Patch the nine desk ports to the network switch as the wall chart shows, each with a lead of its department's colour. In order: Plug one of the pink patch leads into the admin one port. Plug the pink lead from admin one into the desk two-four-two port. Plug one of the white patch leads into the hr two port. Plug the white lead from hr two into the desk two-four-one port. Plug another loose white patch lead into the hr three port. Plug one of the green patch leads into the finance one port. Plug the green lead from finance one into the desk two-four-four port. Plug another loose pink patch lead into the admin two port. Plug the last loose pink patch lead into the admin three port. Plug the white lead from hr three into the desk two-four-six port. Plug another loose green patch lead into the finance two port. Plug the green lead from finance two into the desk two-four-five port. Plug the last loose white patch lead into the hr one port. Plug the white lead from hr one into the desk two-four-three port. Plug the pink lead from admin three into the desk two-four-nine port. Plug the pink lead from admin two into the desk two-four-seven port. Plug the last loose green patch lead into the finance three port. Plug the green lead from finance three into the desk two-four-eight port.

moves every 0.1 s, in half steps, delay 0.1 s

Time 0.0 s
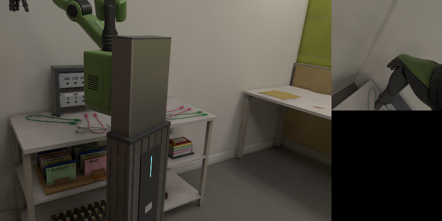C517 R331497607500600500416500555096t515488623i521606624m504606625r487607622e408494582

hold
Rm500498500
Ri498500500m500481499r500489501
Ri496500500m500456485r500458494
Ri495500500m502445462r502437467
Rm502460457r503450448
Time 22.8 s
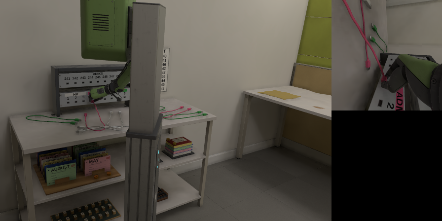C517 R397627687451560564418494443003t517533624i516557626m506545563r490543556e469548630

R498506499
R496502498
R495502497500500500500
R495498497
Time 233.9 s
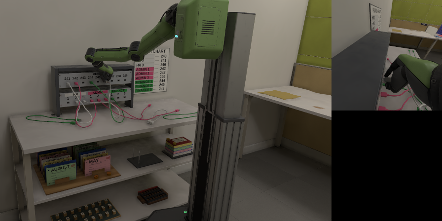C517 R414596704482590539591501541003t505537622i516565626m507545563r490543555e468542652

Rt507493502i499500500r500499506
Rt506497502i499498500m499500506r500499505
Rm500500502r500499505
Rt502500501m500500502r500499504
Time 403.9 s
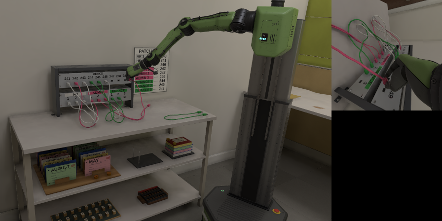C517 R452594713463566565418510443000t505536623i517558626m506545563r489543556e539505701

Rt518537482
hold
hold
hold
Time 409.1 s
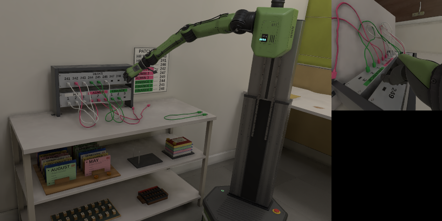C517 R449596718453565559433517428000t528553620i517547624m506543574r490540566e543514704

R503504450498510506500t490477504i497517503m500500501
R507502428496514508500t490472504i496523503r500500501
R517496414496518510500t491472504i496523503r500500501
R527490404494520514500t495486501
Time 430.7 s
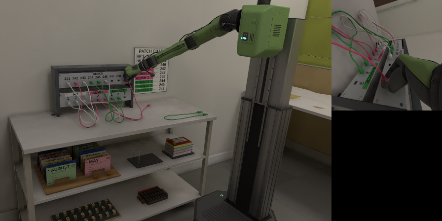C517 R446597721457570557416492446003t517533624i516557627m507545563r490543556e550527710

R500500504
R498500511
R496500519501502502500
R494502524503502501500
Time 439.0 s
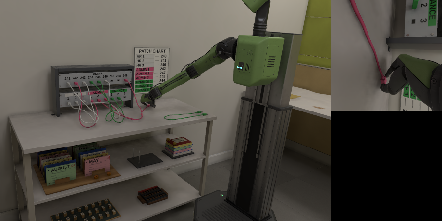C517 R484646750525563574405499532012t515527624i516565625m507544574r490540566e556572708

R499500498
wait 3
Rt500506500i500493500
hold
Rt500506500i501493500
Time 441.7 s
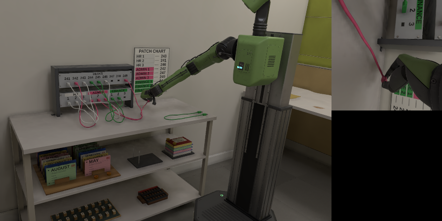C517 R484635747523556580406493532002t514534624i516558625m507544563r490542556e555564712

R498412462524506501500
R492398452526502505500
R485392444526496505500
R473394435522488507500
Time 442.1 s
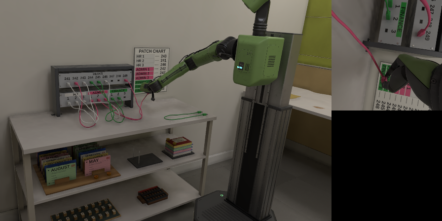C517 R482615739524542588407485532002t514534624i516558625m507544563r490542556e550554713

R461402433518480508500
R444414432511470506500
R428428429506462504500
R415448430501456502500
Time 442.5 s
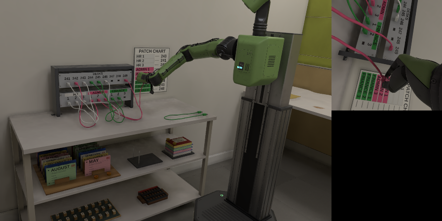C517 R474597727509533594404478517002t514534624i516558625m507544563r490542556e544544713

R409464430496452500500t507535483m500501500r500501499
R406482429490448495500
R405494432486446491500
R412506440483448485500
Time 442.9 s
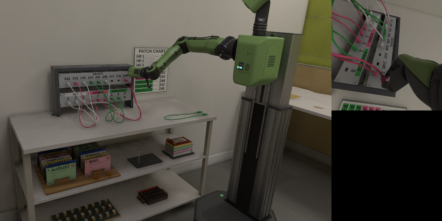C517 R454589712477536591404479484003t515534624i516558625m507545563r490543556e536531708

R424512448481452484500
R439520466481458484500
R450524483480466482500
R460524503483476483500
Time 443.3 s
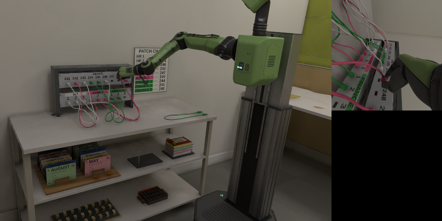C517 R437591701454550573412485455003t515534624i516558625m507545563r490543555e533526706

R470520516488486485500
R479516523491494488500
R485510521495498491500
R492504512
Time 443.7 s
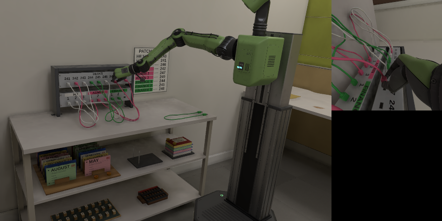C517 R430596703452561562417490446003t515534624i516558625m507545563r490543555e528521701

hold
R500500500500500500500
hold
hold
R498498507501498497500
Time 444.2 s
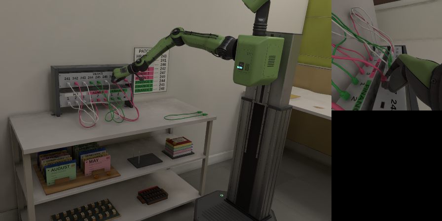C517 R429597704453563562417491445003t515534624i516558625m507545563r490543555e527520699

R494498513505494496500
R494498513503496497500
R495500508501498497500
R494500507499500498500
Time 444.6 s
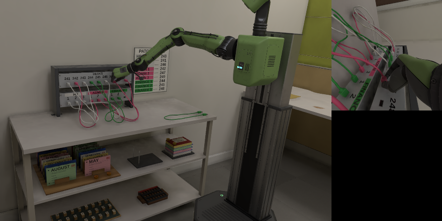C517 R428597707453563562418494443003t515534624i516558625m507545563r490543555e527520698

R494498507499502498500
R495498508
R497500508499500498500
R497498508
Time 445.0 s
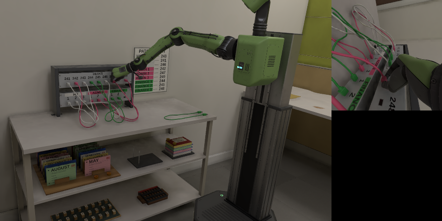C517 R427597708454564562418495444003t515534624i516558625m507545563r490543555e526520697

hold
hold
hold
R496500512500502500500
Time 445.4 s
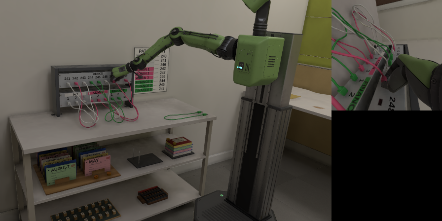C517 R427597708454565561418495443003t516534624i516558625m507545563r490543555e525520697

R492500518499504498500
R492500523499504498500
R491500527501504497500
R489500532501504497500
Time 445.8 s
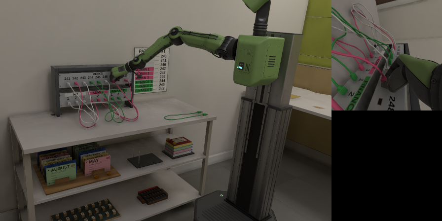C517 R426597709456566561417496444003t517534624i516558625m507545563r490543555e524520695

R488500535499506498500t502534483
R490502534
hold
hold
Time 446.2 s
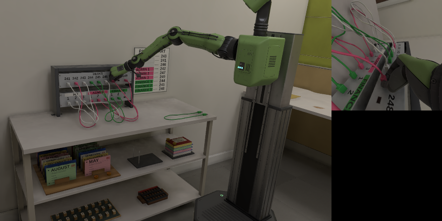C517 R425596711458567561416498446002t519535624i516558625m507545563r490543555e522520692

hold
R500502511502500506500t500518494i503481493
R503502497502498506500t500499500i500499500
R502502495t500498500i500501500
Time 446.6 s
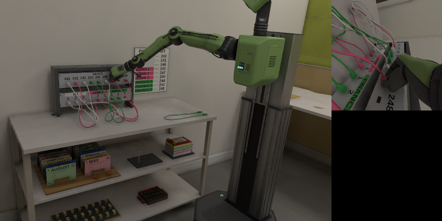C517 R425596711457566562416497445003t519534624i517559626m507545563r490543555e523520693

Rt500497500i499502500
R500500496t500496500i499502499
R500500494500500500500t499495500i499504499m500500502r500499503
Rt498496500i499504499m500501504r500499505
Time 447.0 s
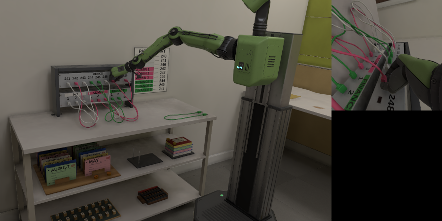C517 R425597710456565562417496445008t518530624i516563626m507545563r490543555e524519694

Rm500500505r500499505
Rt498499500m499498507r500499505
R502498499t499497500i500503500r500499505
R507492497500498506500m500499504r500499504
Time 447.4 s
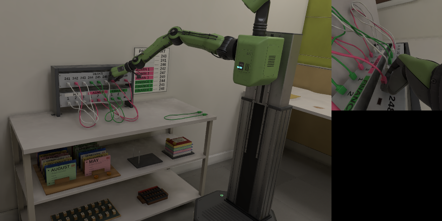C517 R425597710456565562417496445013t516527624i515567625m506544570r490541562e523519694

R515488490502498510500t499497500m500500502r500499503
R522482479504500516500m500500502
R526478468507502519500
R532474460512508519500
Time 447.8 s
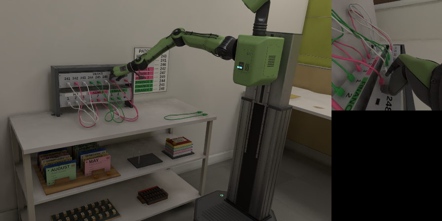C517 R429593706450559563418489444017t515524624i515569625m506543573r490540566e531523703

R540474459515516518500
R553482475520524512500
R564494494523530508500
R576504507524532508500
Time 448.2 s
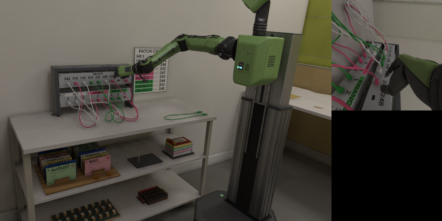C517 R438589700454547575412487454017t515524624i515570625m506543574r490540566e535529708

R587506514524532508500
R601514517523532504500
R613518521522532502500
R618524523520528501500
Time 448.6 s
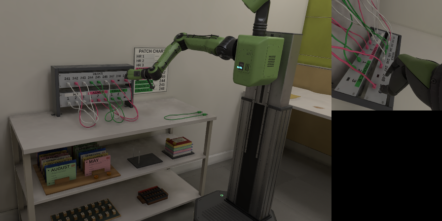C517 R457591703471531590404490473017t515524624i515570625m506543574r490540566e534528706

R618528523515524501500
R616532524510522498500
R614538524505520496500
R613544525500518494500
